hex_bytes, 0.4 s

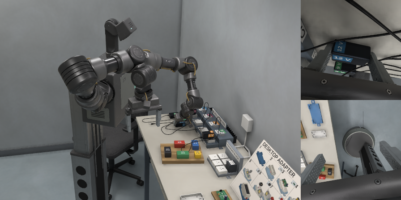R -18 678 1179, 0 100 0, -93 0 -37, 110. L 216 1156 2047, -13 82 56, -98 0 -22, 69. Base. Camera 1179, 1 43 90, 100 -1 0

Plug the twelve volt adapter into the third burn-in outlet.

8008008008008008000007CA7FF7AA7FF84580375F800800800
